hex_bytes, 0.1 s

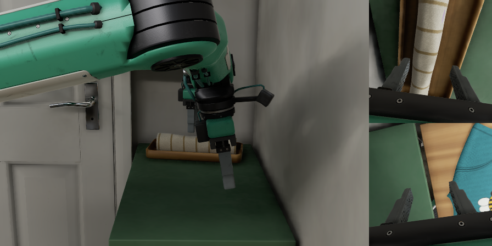R 85 326 908, 17 98 0, -1 0 -100, 60. L 30 379 1507, 0 100 1, -16 1 -99, 66. Base. Camera 1332, 0 24 97, 100 -1 0

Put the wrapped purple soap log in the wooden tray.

80080080080080080074E7DE8A876180080080065A800800800
